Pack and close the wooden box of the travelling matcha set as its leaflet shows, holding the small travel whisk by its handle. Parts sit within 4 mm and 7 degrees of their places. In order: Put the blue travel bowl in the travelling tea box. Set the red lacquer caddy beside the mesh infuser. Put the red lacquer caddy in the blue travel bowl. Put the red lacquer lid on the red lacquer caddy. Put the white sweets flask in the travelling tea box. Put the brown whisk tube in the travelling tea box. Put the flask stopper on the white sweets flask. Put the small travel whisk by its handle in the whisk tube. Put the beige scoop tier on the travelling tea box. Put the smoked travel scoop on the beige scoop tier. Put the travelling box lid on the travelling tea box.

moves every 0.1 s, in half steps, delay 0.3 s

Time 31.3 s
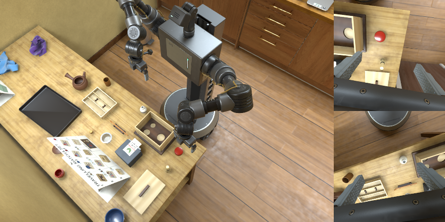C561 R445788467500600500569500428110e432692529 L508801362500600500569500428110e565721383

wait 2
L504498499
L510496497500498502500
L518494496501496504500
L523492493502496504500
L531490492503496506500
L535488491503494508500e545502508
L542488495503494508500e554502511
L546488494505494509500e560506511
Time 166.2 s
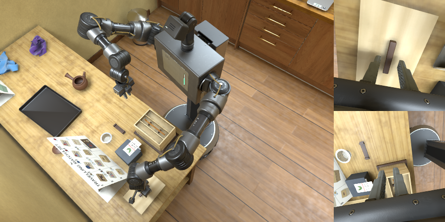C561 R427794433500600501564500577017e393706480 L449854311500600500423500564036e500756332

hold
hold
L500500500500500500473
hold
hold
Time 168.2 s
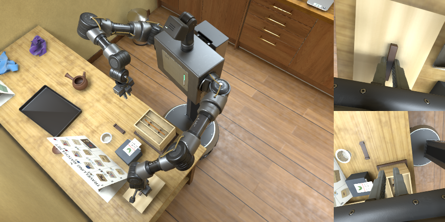C561 R427794433500600501564500577017e393706480 L450848314500600499419500559013e504750330

L527416585502450500500e532434496
L526420591502444500500e521434503
L525424598502442498500e511432511
L521430602502440498500e502438516
L517438605502440498500e493434523
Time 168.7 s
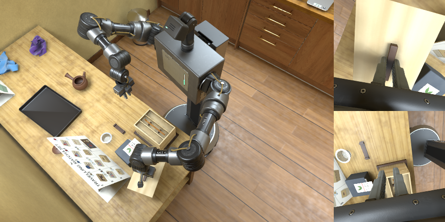C561 R427794433500600501564500577017e393706480 L457826333499600499403499524013e514735327

L514450609502440500500e481446527
L509458616502440500500e471458528
L505472620502440500500e457476530
L504484623502442498500e444484535
L504498625502444498500e433494541
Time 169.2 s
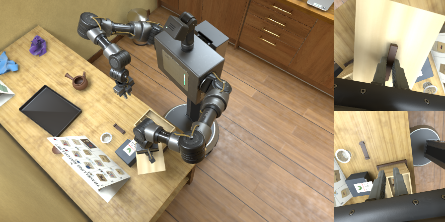C561 R427794433500600501564500577017e393706480 L461812358499600499403499475013e512722332

L504510625502448500500e425500548
L505522620502454500500
L510532612502460500500
L511544585502470500500
L509550557502480500500
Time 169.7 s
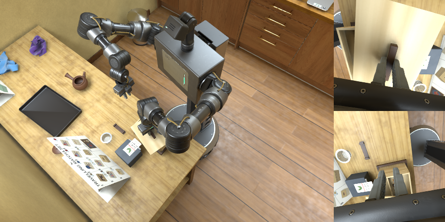C561 R427794433500600501564500577017e393706480 L462812388500600499424499435013e496720342

L506546528502488500500
L503534510
hold
L502506500
hold
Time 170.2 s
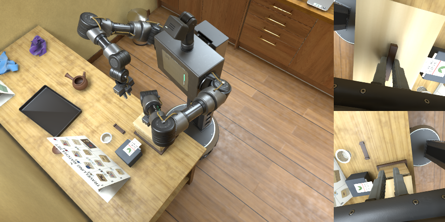C561 R427794433500600501564500577017e393706480 L464823401500600500436500423013e484729349

hold
L500498500
L500500500
L500504500
L502508498
L502508498
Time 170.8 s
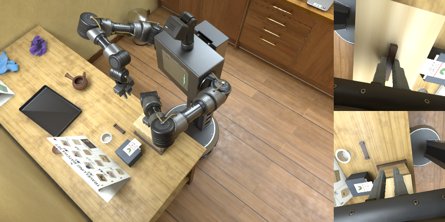C561 R427794433500600501564500577017e393706480 L464824401500600500436500423013e484729349

L500508500
L500508500
L500508500
L500506500
L500504502
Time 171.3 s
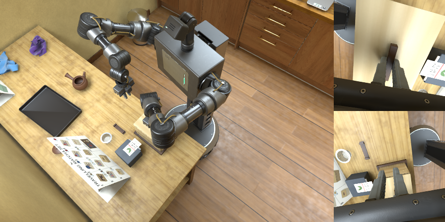C561 R427794433500600501564500577017e393706480 L464826400500600500436500423013e484731349

hold
L500502502500500500500
L500500500
hold
hold
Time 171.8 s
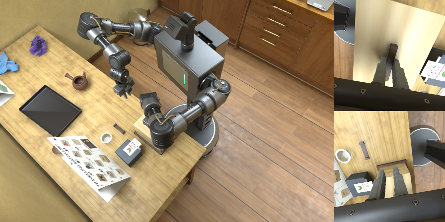C561 R427794433500600501564500577017e393706480 L464827400500600500436500423013e483732349

hold
hold
hold
L500500500500500500515
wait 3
R500500500500500500540 L500496500
R500500500500500500540 L500482500
R500500500500500500540 L502462498
R500500500500500500540 L504434487
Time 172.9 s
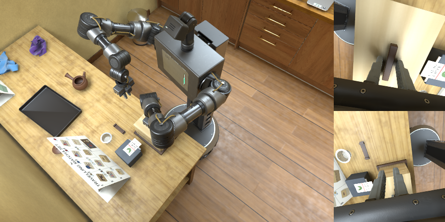C561 R427794433500600501564500577017e393706480 L464827400500600500436500423028e483732349

R502498500500500500540 L512414470500500500540
R502498500500500500540 L523410443500500500540
R502498500500500500537 L534424417500500500540e605430454
L539440398500502500540e619436453
L541450392500502500540e621454454
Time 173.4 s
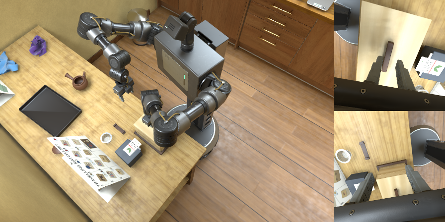C561 R427794433500600501564500577080e393706480 L465813397500600500436500423035e493720345

L542456390500500500539e617476457
L541460392e613472469
L538468402e596476482
L532472419
L523480443
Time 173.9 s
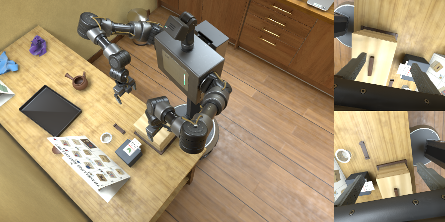C561 R427794433500600501564500577110e393706480 L475799372499600500436500424107e522709333

L512488464
L506496481
L501498494
hold
hold
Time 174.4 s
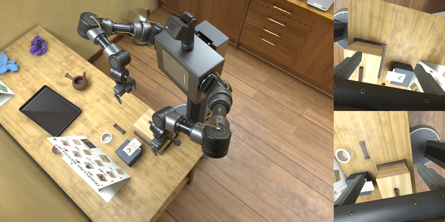C561 R428794433500600501564500577110e393706480 L480794356499600500436500424110e535708331

hold
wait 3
R502500500
hold
hold
hold
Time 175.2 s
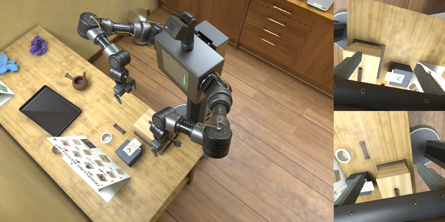C561 R427794433500600501564500577110e393706480 L480794356500600500436500423110e535708331

hold
hold
hold
R500500500
hold
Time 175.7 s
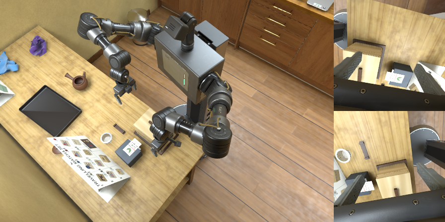C561 R428794433500600501564500577110e393706480 L480794356500600500436500423110e535708331

hold
hold
hold
R500500500
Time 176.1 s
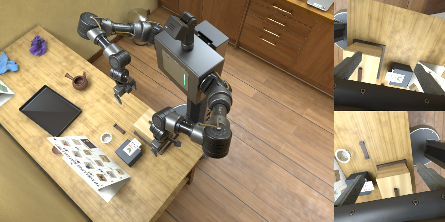C561 R428794433500600501564500577110e393706480 L480794356500600500436500423110e535708331

done
